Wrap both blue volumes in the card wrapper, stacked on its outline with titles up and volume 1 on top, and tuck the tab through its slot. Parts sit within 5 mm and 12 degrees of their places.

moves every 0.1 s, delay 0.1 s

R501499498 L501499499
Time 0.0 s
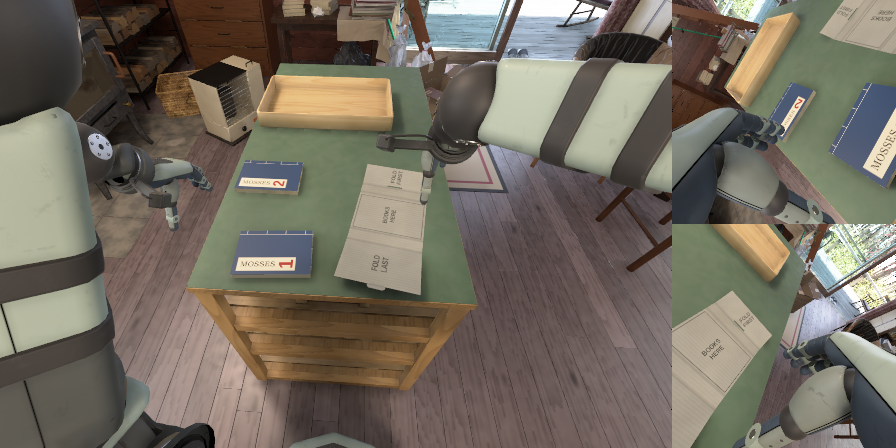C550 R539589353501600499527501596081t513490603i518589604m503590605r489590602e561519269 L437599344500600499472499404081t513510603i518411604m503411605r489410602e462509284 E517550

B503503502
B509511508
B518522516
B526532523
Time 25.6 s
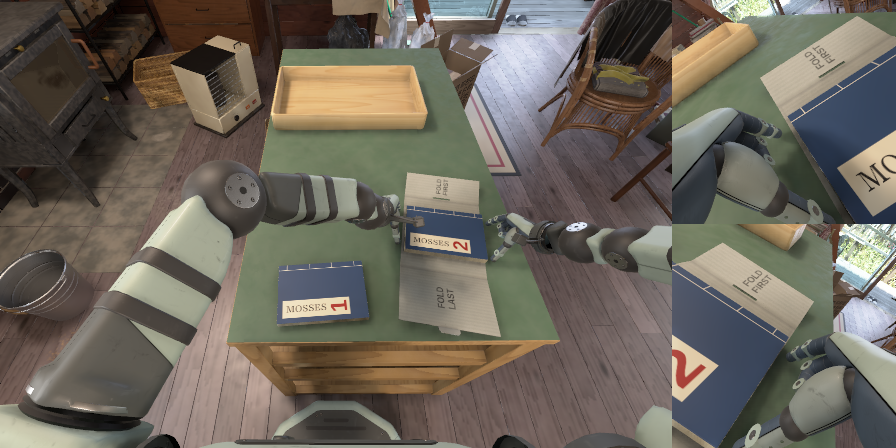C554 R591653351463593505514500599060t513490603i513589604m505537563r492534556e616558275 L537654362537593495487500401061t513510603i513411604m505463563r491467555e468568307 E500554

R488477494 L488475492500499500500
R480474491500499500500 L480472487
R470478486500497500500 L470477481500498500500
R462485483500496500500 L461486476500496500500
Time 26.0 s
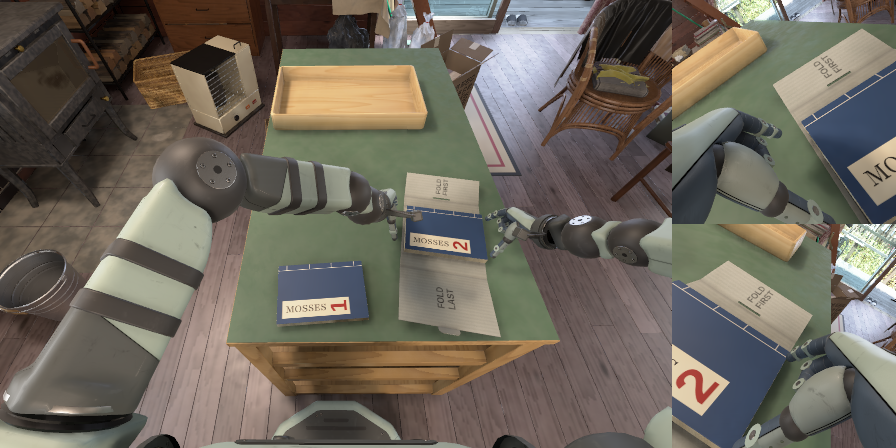C554 R586645349462593505514500599060t513490603i513589604m505537563r492534556e616553271 L533645359537593496488500401061t513510603i513411604m505463563r491467555e462559307 E500554

R457490481500496500500 L456492473500496500500
R456493480500496500500 L454495472500496500500
R455494479500496500500 L454497471500496500500
R455495479500496500500 L454498471499496500500e462490494
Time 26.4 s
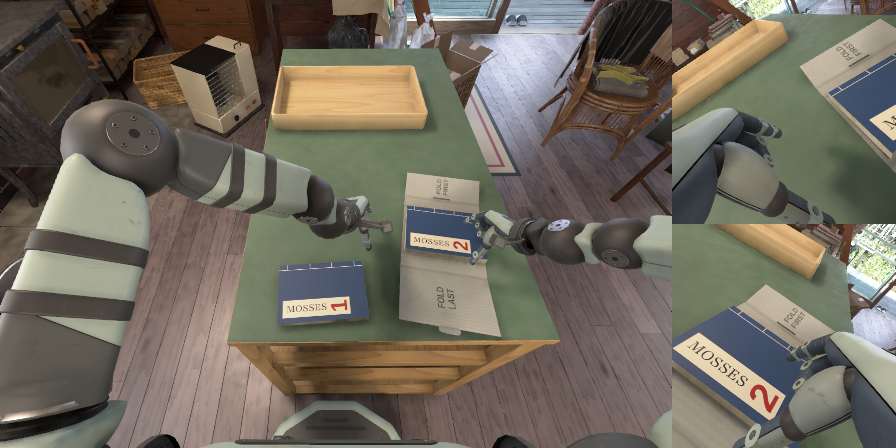C554 R570640342463593503508500600060t513490603i513589604m505537563r492534556e615548271 L516641348537593498494501400061t513510603i513411604m505463563r491467555e448548306 E500554

R455496479500496500500 L454498471499496500500
R455497480500496500500 L454499471500496500500
R455499480500496500500 L454501471500496500500
R456501479500496500500e479498525 L455502471500496500500
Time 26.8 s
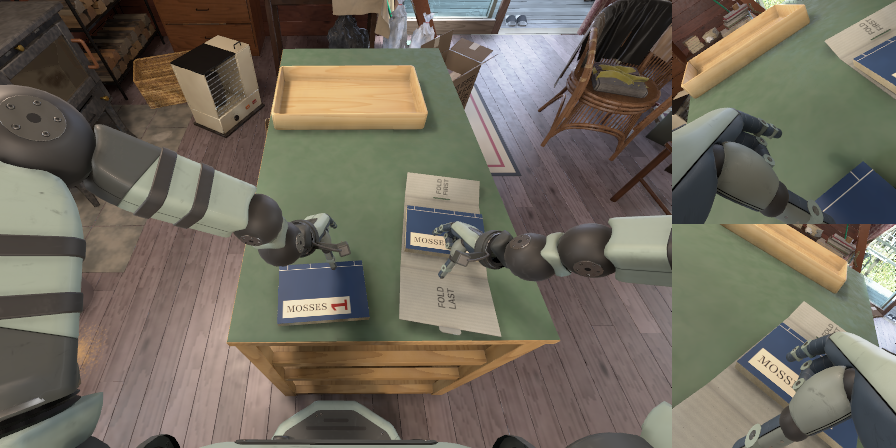C554 R551639333463593501502500600060t513490603i513589604m505537563r492534556e609544277 L496640336537593501500500400061t513510603i513411604m505463563r491467555e432544303 E500554

R456501479500496500500 L455502472500497500500
R456502480500496500500 L455503472499497500500
R459507481500497500500 L458508474499497500500
R465513483500497500500 L464514477500497500500e451526478
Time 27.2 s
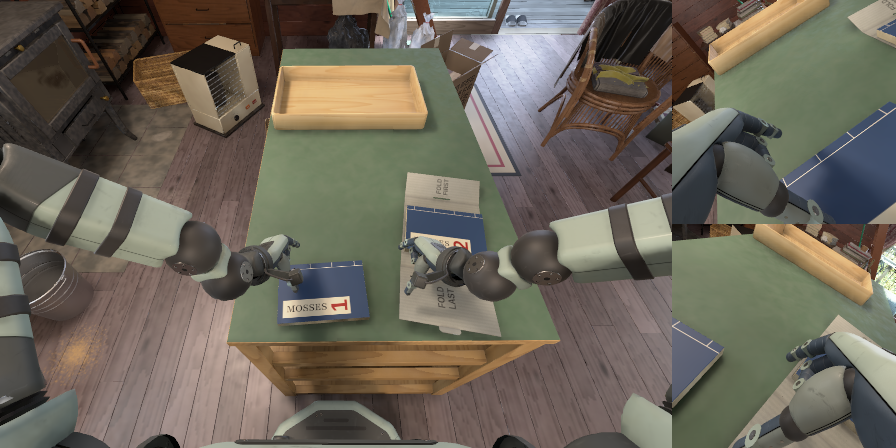C554 R532640324463593499496500600060t513490603i513589604m505537563r492534556e598543289 L477641324537593502506500400061t513510603i513411604m505463563r491467555e414544296 E500554

R475514488 L474515483500498500500
R485511493500499501500 L484512490
R495506497 L494507495
R500502499 L500502498500499501500
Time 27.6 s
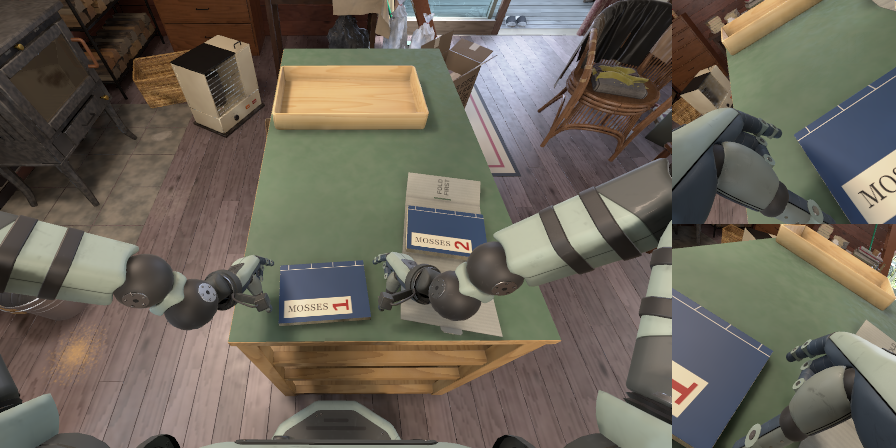C554 R522645319463593498493500600060t513490603i513589604m505537563r492534556e587546299 L466646317538593503509500400061t513510603i513411604m505463563r491467555e398554287 E500554

hold
hold
hold
hold
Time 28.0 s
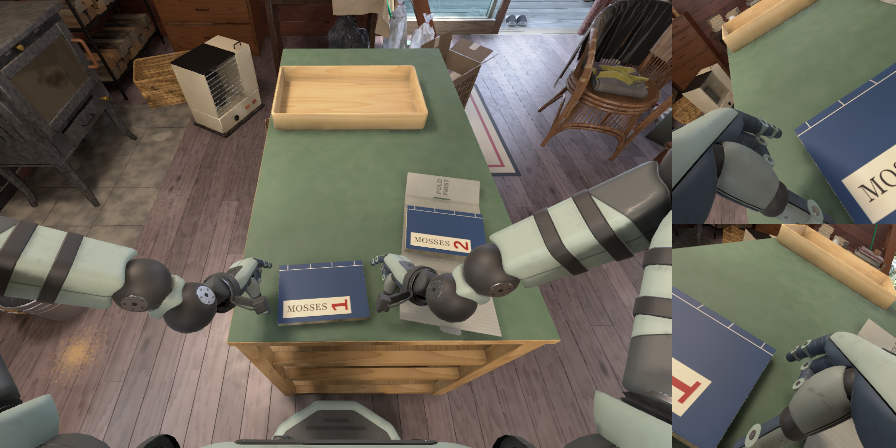C554 R521646319462593497493500600060t513490603i513589604m505537563r492534556e586547299 L465647317537593503510500400061t513510603i513411604m505463563r491467555e397554288 E500554

R501500499
L501500499
hold
hold
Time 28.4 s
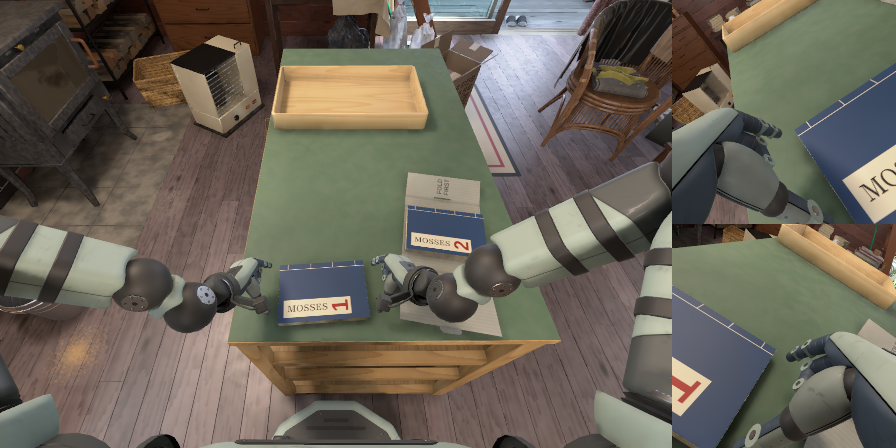C554 R521646319462593497493500600060t513490603i513589604m505537563r492534556e587547299 L466647317537593503509500400061t513510603i513411604m505463563r491467555e398554288 E500554

hold
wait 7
R501504499 L500504500
R501509499 L499509500
R500514499500500499500 L500514500
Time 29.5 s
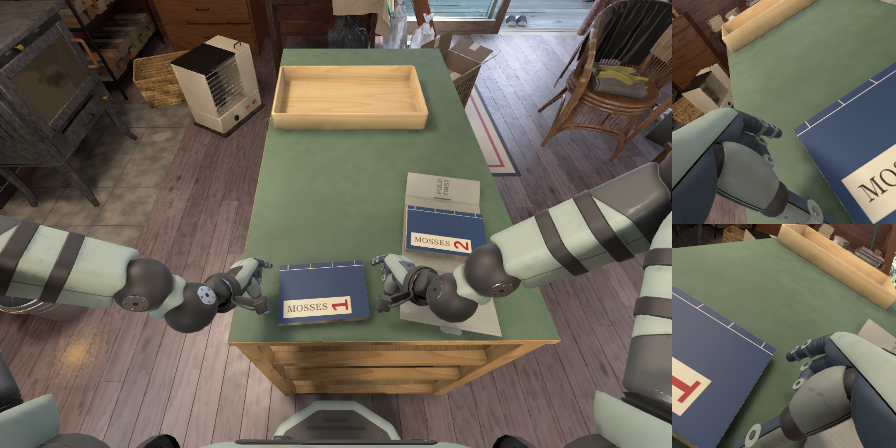C554 R521646319462593497493500600060t513490603i513589604m505537563r492534556e587548299 L466648317537593503509500400061t513510603i513411604m505463563r491467555e398555288 E500554

R498517499 L501517500
R496515498 L504515501
R494510498 L507510500
R492504498 L509504499
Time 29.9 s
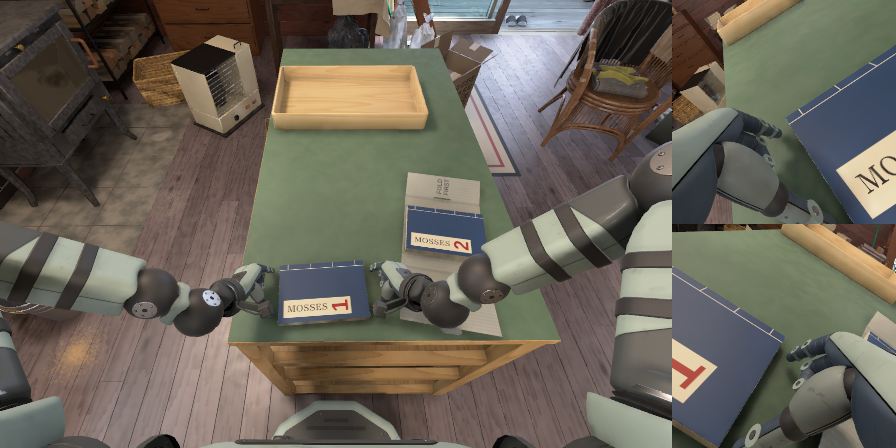C554 R520653319463593497493500600060t513490603i513589604m505537563r492534556e586554302 L466654318537593503509500400061t513510603i513411604m505463563r491467555e398561290 E500554

R492501498 L508501499
R494498499 L507498499
R496494499 L505495499
R497487499t503500500 L504488499i501500500
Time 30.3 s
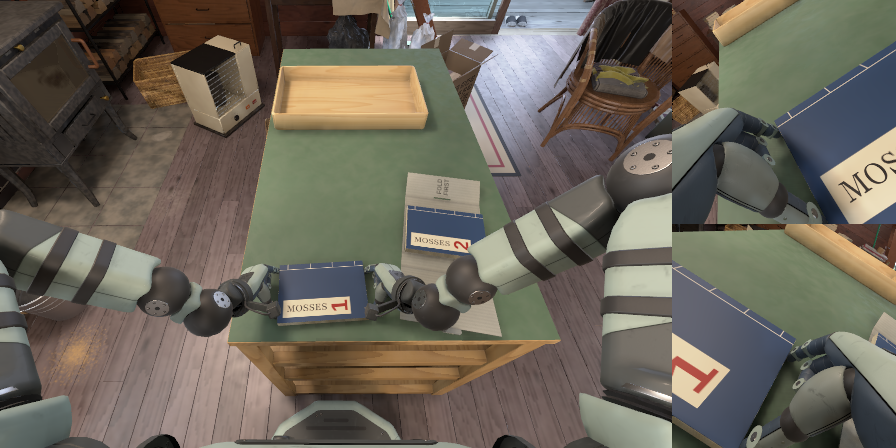C554 R517654318463593497493500600061t510489603i513589604m505537563r492534556e582555304 L469655318537593503509500400062t510511603i512411604m505463563r491467555e402561293 E500554

R498481499t505500500 L503481499501500499500t505499501
R498481498500500501500 L502481498
R498485498t507500501 L502485498t506499501
R498491499i502501500 L502491499t507499501i503499500
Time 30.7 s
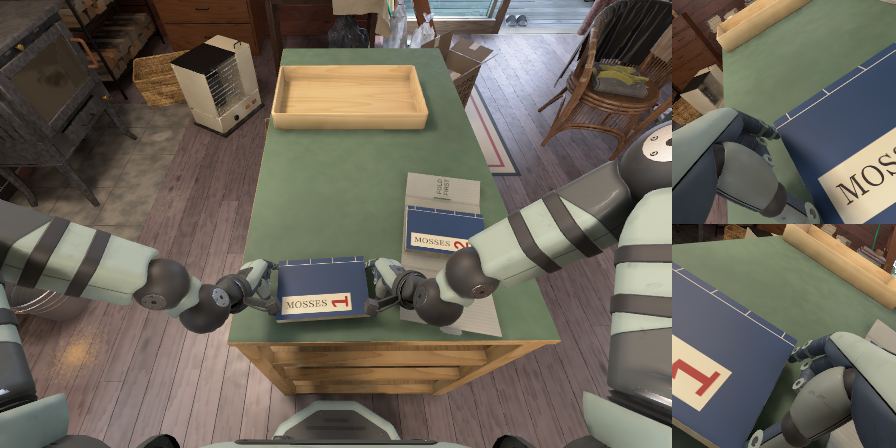C554 R517648318463593497493500600061t509489602i511589603m505537563r492534556e581549302 L470649318537593504509500400061t509511603i511412604m505463563r491467555e402556292 E500554

Rt508501501i503501500 Lt508498501i503498500
L503498499
Rt509501501i503500500 Lt509499501i503499500
Ri503499500
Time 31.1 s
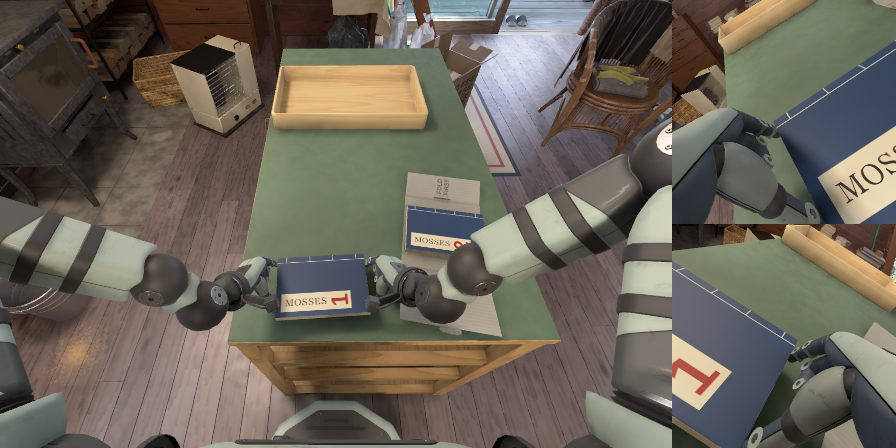C554 R517646318463593497493500600061t510489603i512589603m505537563r492534556e581547301 L469648318537593503509500400061t509510603i512410603m505463563r491467555e403554292 E500554

Rt510501501i503498501 Lt510499501
Ri503497501 Li503501501
Rt511501500i504495502 Lt511500501
Ri504494502 Li504501501
Ri504493503 L503498499t512499501
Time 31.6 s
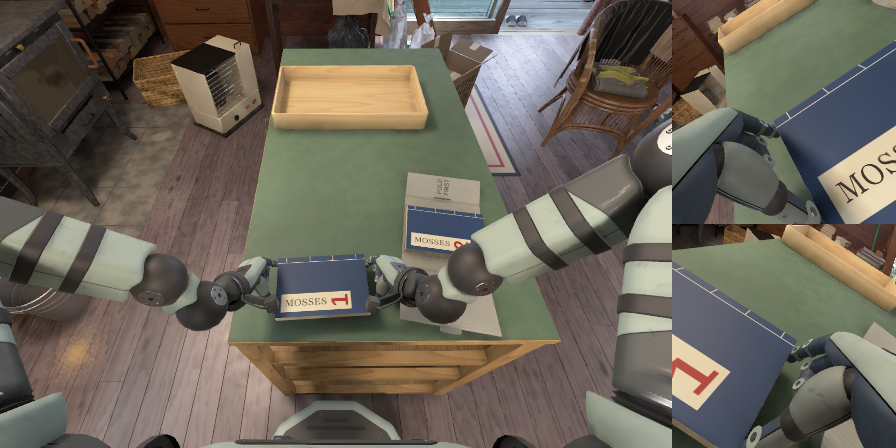C554 R517646318464593497493500600061t511488603i512587604m505537563r492534556e581547301 L469648318537593503509500400061t510511603i512411604m505463563r491467555e403554292 E500554

R498498499t512503501i504492503 L504498500
R503497501t512503501i503491502 L510497503500500499500t512499501
R510496504500501501500t512504501i503491502 L517495507500501499500t512498501
R522496509500502501500t512505501e529502486 L529494514501502499500t513498501e532492519
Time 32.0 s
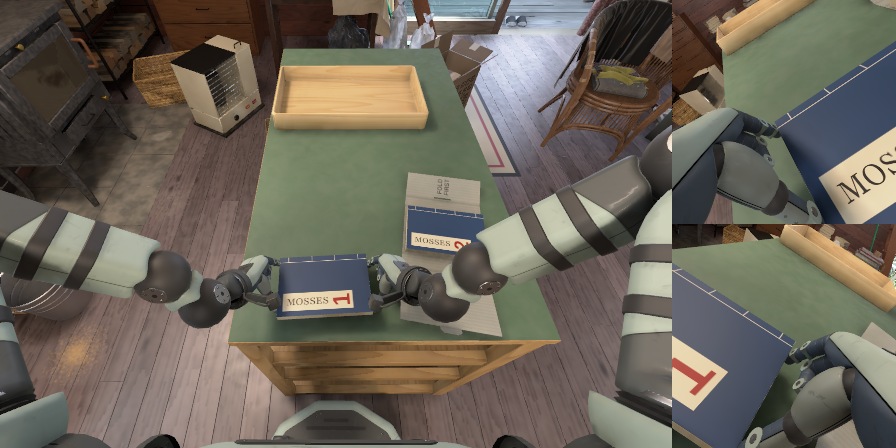C554 R519646319464593498493500600061t513487602i513584605m505537563r492534556e583547301 L471647319537593502508499400062t511511603i513411604m505463563r491467555e405553293 E500554

R532496514499504502500i503493502e538503479 L540494521501503499500t513498501e542493522
R538497517499505502500t512506502i503493502e538503476 L547496524500504499500e548495522
R540498517500504501500t511507502e534503475 L549497525501504499500e547498519
R539498517500504501500t510507502e529503475 L549497526501504499500t514498500e544502516
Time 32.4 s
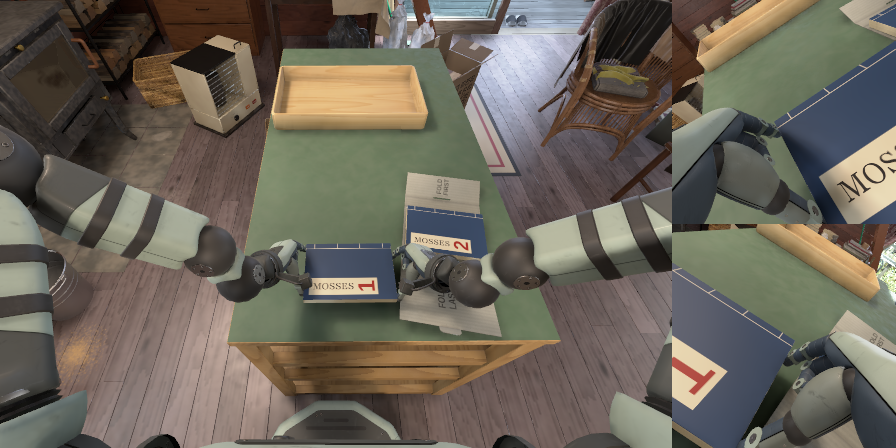C554 R534645326463593500499500600060t514487602i513582606m505537563r492534556e597548292 L485647328537593500502499400061t511511603i513411604m505463563r491467555e418550301 E500554

R538498518500505501500t508508502e525503476 L548497526500503499500e542505513
R538498518500505501500t507507502 L548497525500503499500
R539498518500504501500t507507501i503495501 L549497525501504499500t515497500i502500500
R539498518500504501500t507507501 L550497526501504498500
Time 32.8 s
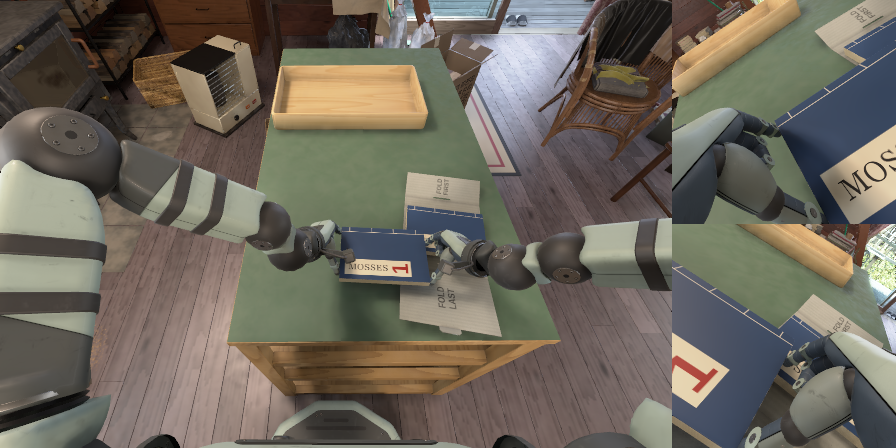C554 R552645334463593502505500600057t512489603i513581606m505537563r492534556e609549281 L504646339536593498496499400062t513511603i514411604m505463563r491467555e435551306 E500554

R539498518500505501500t507506501i503496501 L549497526500504498500t513497501
R539498518501505501500t507503500 L549497525500504498500t512497501
R539498518501504500500t507501500 L549497524500504499500t512497501
R538498518501504500500t507500499 L548498524500503499500t513497501
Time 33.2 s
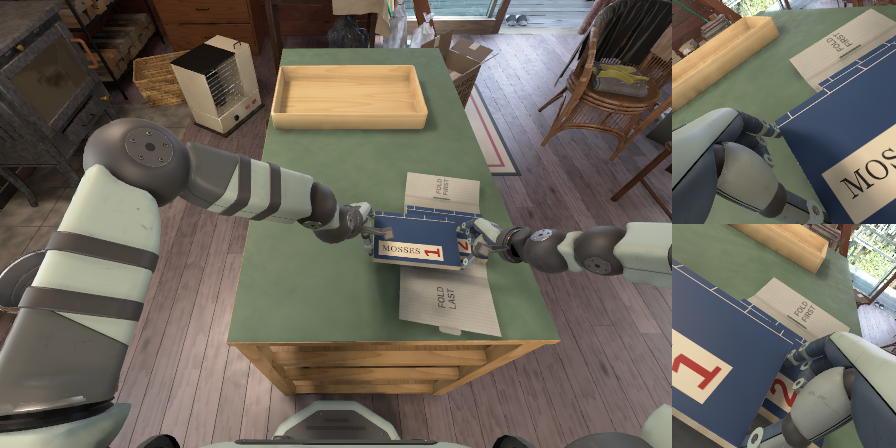C554 R571645342463593504512500599054t511493603i513581606m505537563r492534556e614551274 L522646351536593496489500401061t514511603i513412604m505463563r491467555e450555308 E500554

R536499517500504501500t506501500i503497501 L545499522500503499500t511497501i501499500
R529502514500503501500t506501500 L537501517500503498500
R520503509501502500500 L526502512501502498500t510496501i501498499
R509502504t507501500i502498500 L514502506501501499500
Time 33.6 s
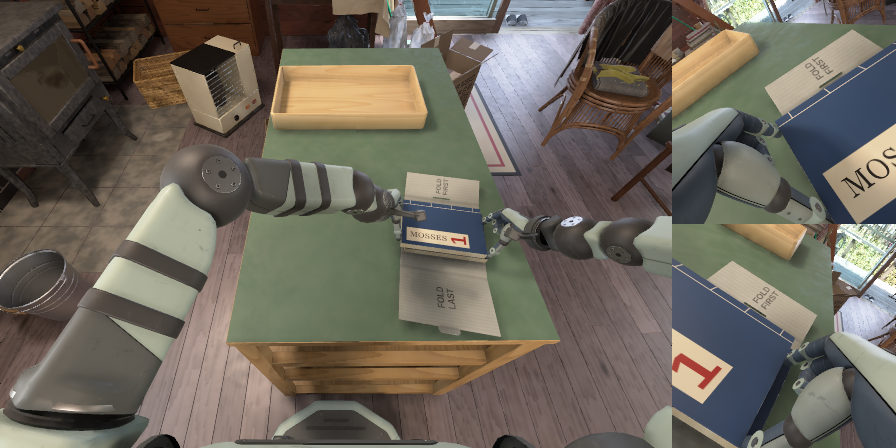C554 R586646349463593506517501599054t511493603i514581606m505537563r492534556e615552272 L538647361536593494484499401061t515511603i513411604m505463563r491467555e464563308 E500554

R501501500t506501500 L505501501t509497501
R497500499 Lt508497501i500498499
Lt507497501i500497499
Rt504501500
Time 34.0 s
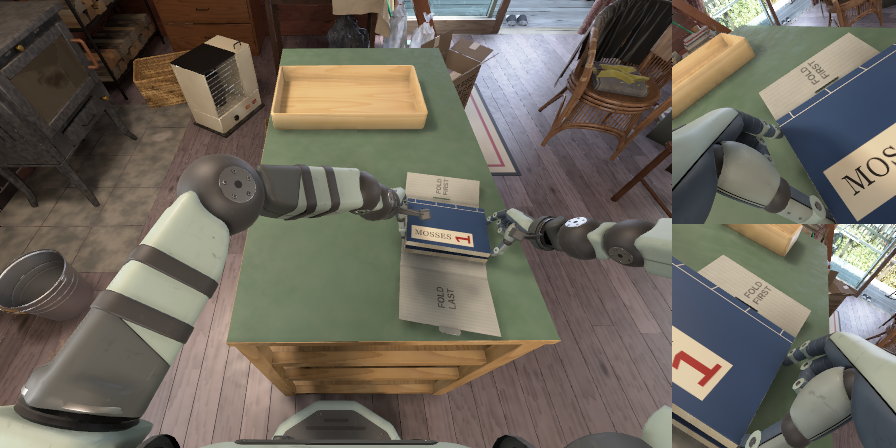C554 R588647350464593506517500598053t512493603i514581606m505537563r492534556e616554273 L540648362536593494483500401059t516510604i514413605m505463563r491467555e468566307 E500554

Ri501498501 Lt506498500i500496498
Lt506499500
Lt505500500i499498499
R496498499500501501500i500497500
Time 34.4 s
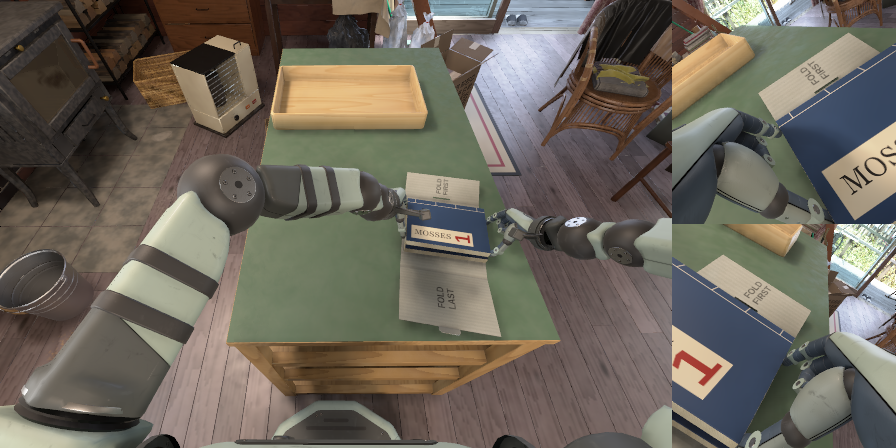C554 R588647350464593506517500598053t512493602i514581606m505537563r492534556e616554273 L540648362536593494483500401060t515509604i513412604m505463563r491467555e468566307 E500554

R496498498i500498500 L500499497
R496499498 L500500497
R496501497 L499501497t506500500
R498501497 L498502498
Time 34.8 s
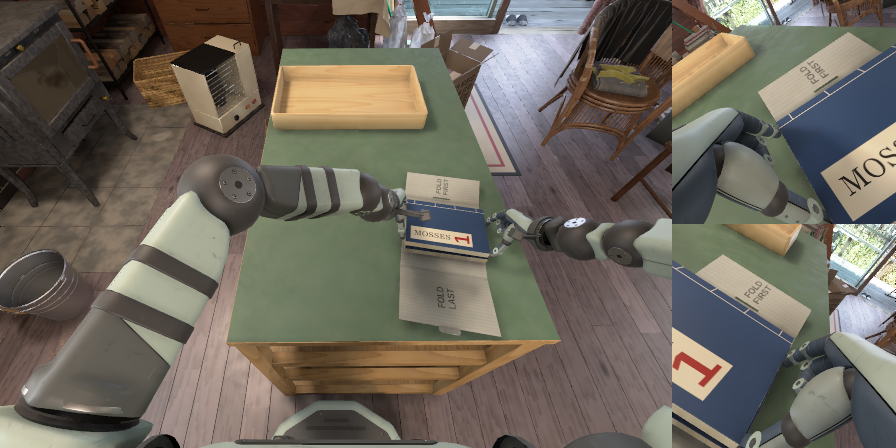C554 R588648350463593506518500598052t512493602i514580606m505537563r492534556e616554273 L540649362537593494483500401060t514509604i512411604m505463563r491467555e468566307 E500554

R502501496 L494501499t505501500
R505500496 L491499500i501500500
R507499497i499507499 L490498500500500500500
R506498498t499498501i499509498 L491498500t497501500
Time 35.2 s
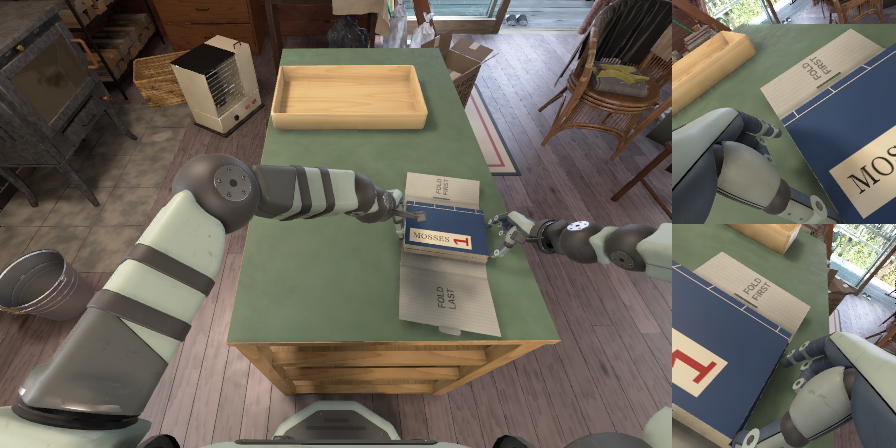C554 R589648349463593506518500598052t516494602i514580606m505537563r492534556e616555272 L538649362537593494484500401060t518510604i513412604m505463563r491467555e466566308 E500554

R503498498t497497501 Lt495500500i500499500
Lt495500500
Rt499498500i500502499
Ri500503499
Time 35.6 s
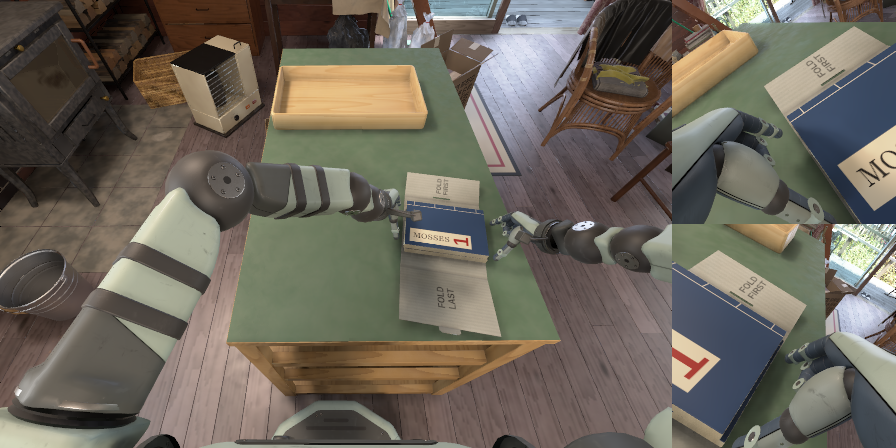C554 R591648349463593507518500598058t513491603i513586605m505537563r492534556e617555271 L536649362537593494483500401060t514510603i513412604m505463563r491467555e465565308 E500554

Rt500499500
L498499499
R499498499
L497498499
L498498499
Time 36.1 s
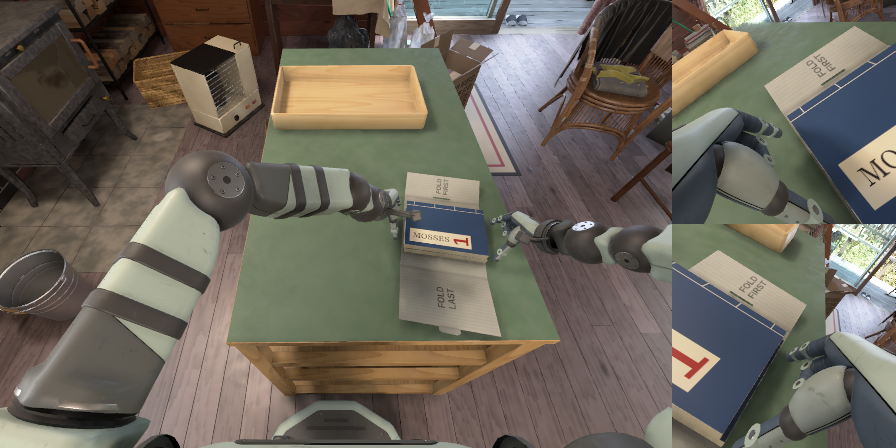C554 R591648349463593507518500598061t513489603i513589604m505537563r492534556e617555271 L536649362537593494483500401061t513510603i513412604m505463563r491467555e465565308 E500554

hold
hold
R499493497 L497493498
R499486495500499499500e503496492 L493485498
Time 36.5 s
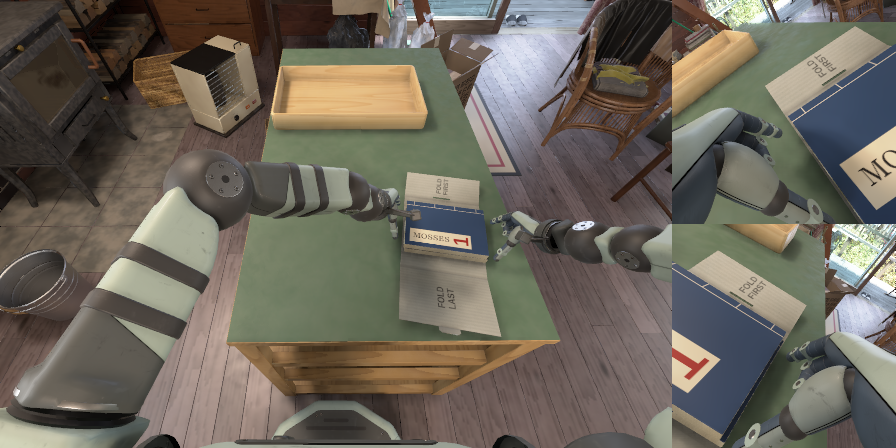C554 R591648349463593507518500598061t513489603i513589604m505537563r492534556e617555271 L536649362537593494483500401061t513510603i513412604m505463563r491467555e464565308 E500554

R498479490499497498500 L486476497500499501500
R497475485498494497500 L479472495500498501500
R498477480496490495500 L472475495500496502500e478479499
R498482477494487493500 L467481495500495503500
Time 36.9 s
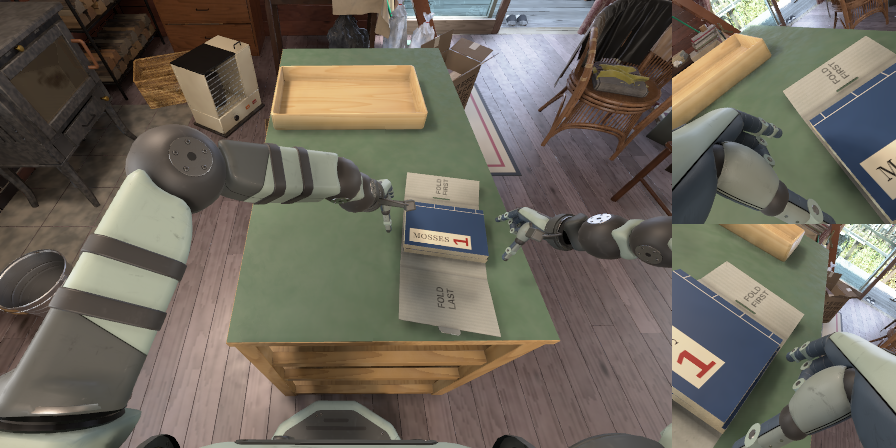C554 R591639344466594503512502599061t513489603i513589604m505537563r492534556e618550265 L529639361536593495486500401061t513510603i513412604m505463563r491467555e459557308 E500554

R498485476493485492500 L465484495500494504500
R498485475493485492500 L465484495500494504500
R499485474493485492500 L465484494500495504500
R499486474494485492500 L464484494500495504500
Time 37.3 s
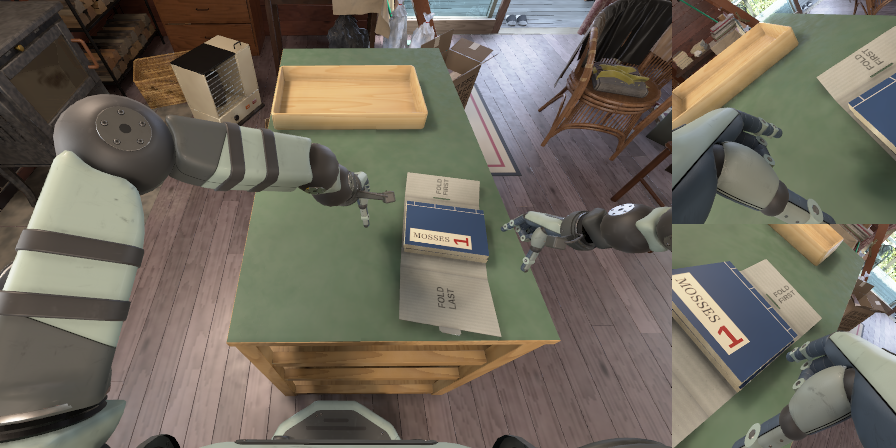C554 R591633333478597487492511599061t513489603i513589604m505537563r492534556e616541261 L515632359531595498494500400061t513510603i513412604m505463563r491467555e450548306 E500554

R498488474494485492500 L463486494499494504500
R498490474493485492500 L462489494499494504500
R498493472493485492500e490484497 L461493494500494504500
R498496471493486492500 L460497494500495504500
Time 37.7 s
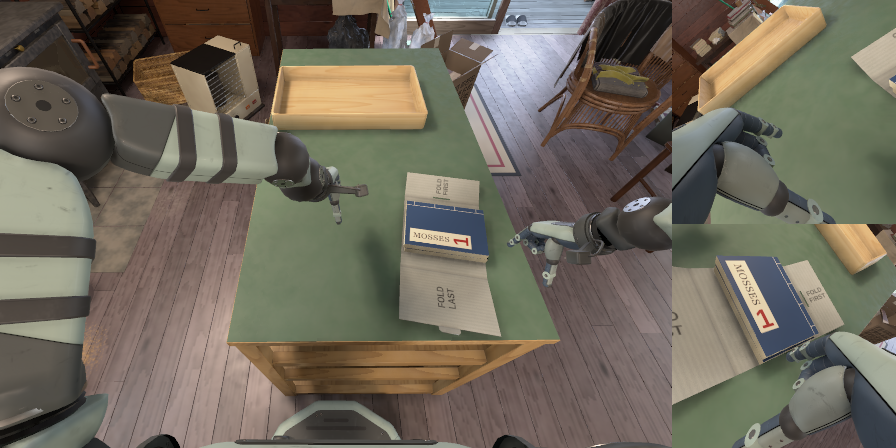C554 R592628322494597475472523593061t513489603i513589604m505537563r492534556e612532258 L499627357525597500502499400061t513510603i513412604m505463563r491467555e441540303 E500554

R498499470493486492500 L459499493500495504500
R498501469493485492500 L458500494500494504500e475497493
R498501469494485493500 L457501494500494504500
R498502469494485493500 L458502494500495503500
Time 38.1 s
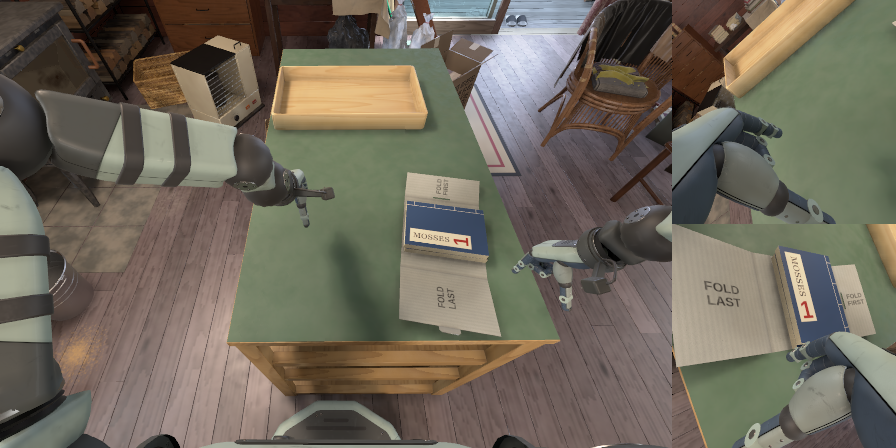C554 R592628309512593466457536583061t513489603i513589604m505537563r492534556e607525257 L482627355520598501511499401061t513510603i513412604m505463563r491467555e431537299 E500554

R498507470494486492500 L460506493500495503500
R498511473494487493500 L464511494500495504500
R499512480495490495500 L473512496500496503500
R499511487497494496500 L483511497500498502500
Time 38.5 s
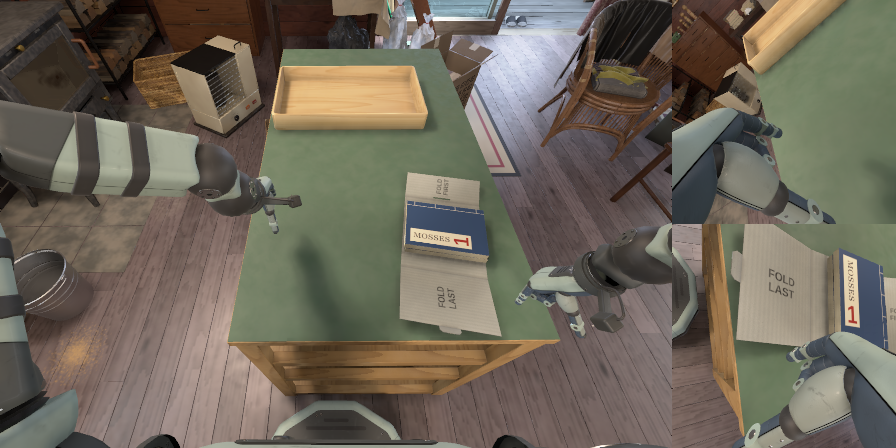C554 R593631299527589463446546571061t513489603i513589604m505537563r492534556e604522258 L467630353515599503517500402061t513510603i513412604m505463563r491467555e422537296 E500554

R499506493 L492506498500499501500
R500502497
R500499499500500500500
hold
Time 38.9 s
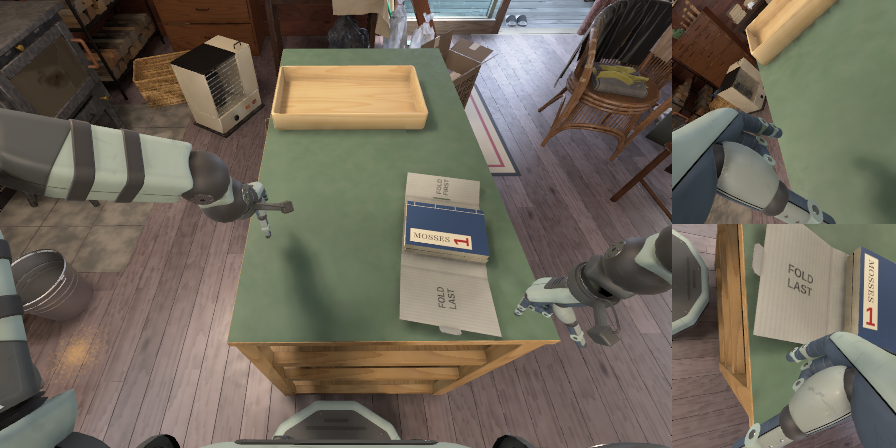C554 R593634295532587462444550566061t513489603i513589604m505537563r492534556e603522260 L462633352513599503519500402061t513510603i513412604m505463563r491467555e420538296 E500554

R499499499
hold
L500500500
hold
hold
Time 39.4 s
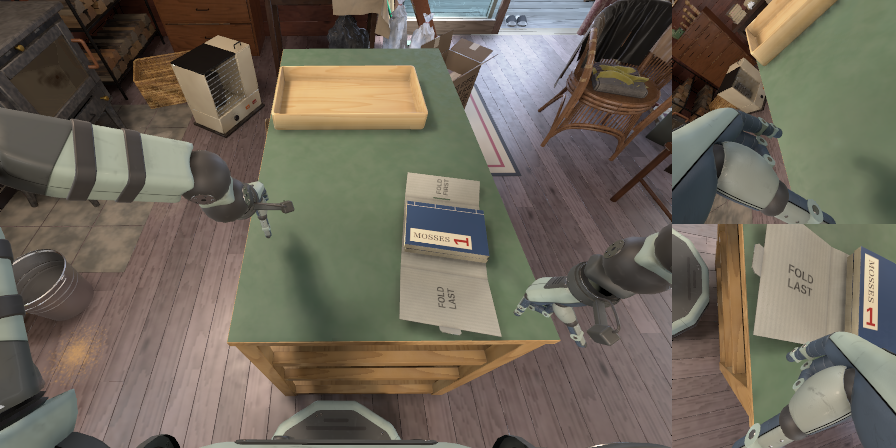C554 R593634295532587462444550566061t513489603i513589604m505537563r492534556e603522260 L463633352513599503519500402061t513510603i513412604m505463563r491467555e420538296 E500554

hold
R499505499
R498511499
R497520499
R495525500e509520518
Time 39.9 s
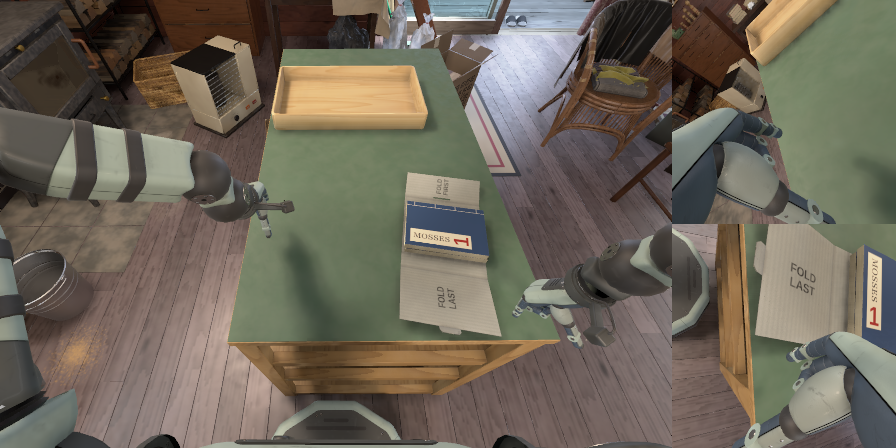C554 R592637295532587462444550566061t513489603i513589604m505537563r492534556e603524262 L463633352513599503519500402061t513510603i513412604m505463563r491467555e420538296 E500554

R492522500
R489516500
R484508499
R479503498
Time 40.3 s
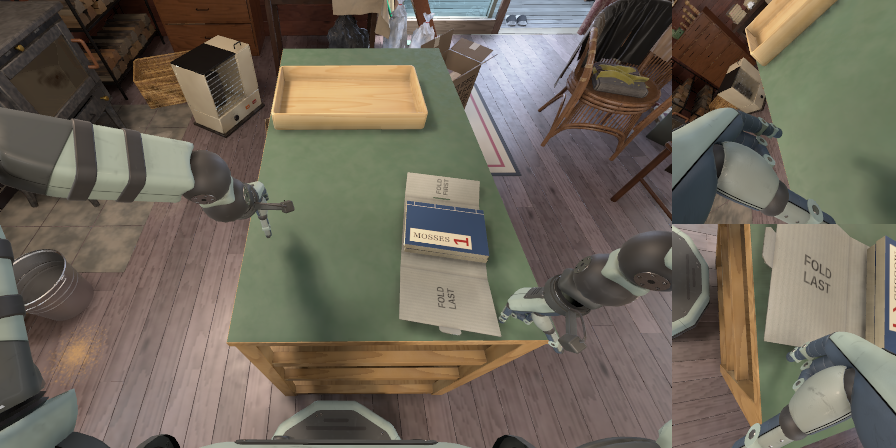C554 R589646296532587462444550566061t513489603i513589604m505537563r492534556e605530269 L463633352513599503519500402061t513510603i513412604m505463563r491467555e420538296 E500554

R472500498
R467499498
R463498499
R459498501
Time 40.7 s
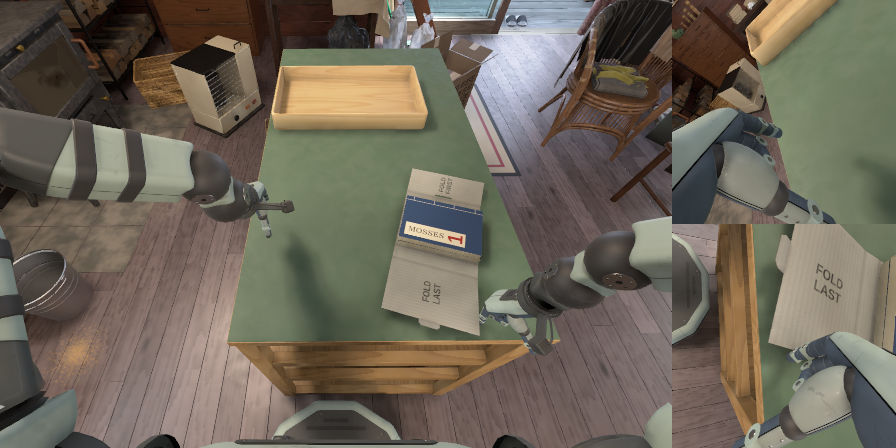C554 R580647295533587462444550566061t513489603i513589604m505537563r492534556e601531276 L463633352513599503519500402061t513510603i513412604m505463563r491467555e420538296 E500554

R458499503
R458499504
R460499507
R460499510
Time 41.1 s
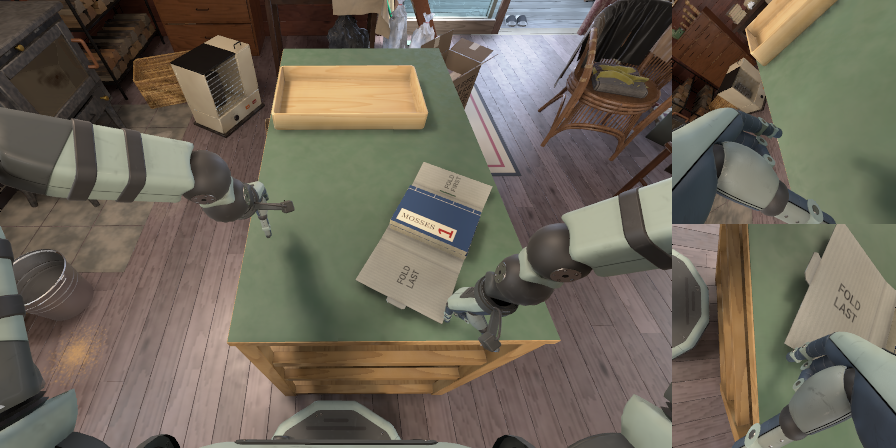C554 R561647297533586462444550566061t513489603i513589604m505537563r492534556e589530287 L463633352513599503519500402061t513510603i513412604m505463563r491467555e420538296 E500554

R461499513
R462500515e470504516
R463500518
R465499519
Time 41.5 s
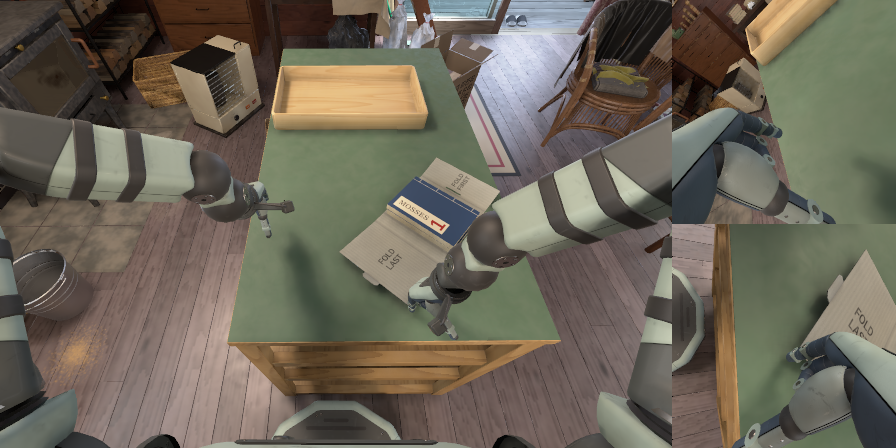C554 R546647301533586462444550566061t513489603i513589604m505537563r492534556e574530295 L463633352513599503519500402061t513510603i513412604m505463563r491467555e420538296 E500554

R466499521
R467500524
R468500526
R471499527
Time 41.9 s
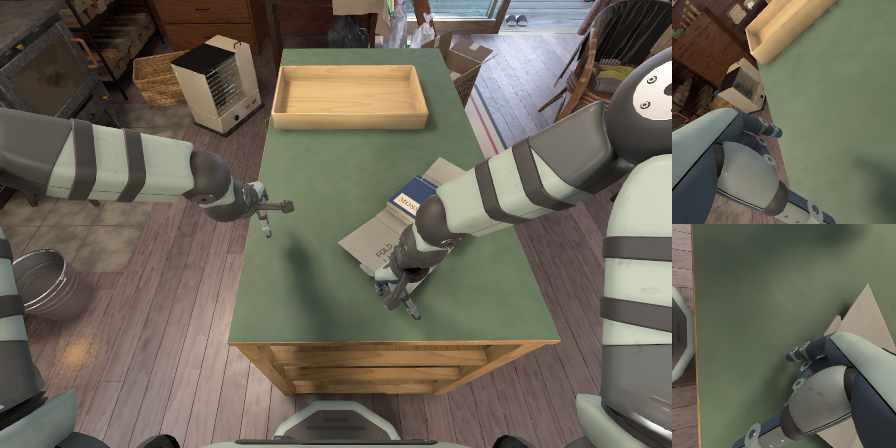C554 R529647311533586462444550566061t513489603i513589604m505537563r492534556e561532299 L463633352513599503519500402061t513510603i513412604m505463563r491467555e421538296 E500554

R474499528
R478500526
R482500522
R486499517
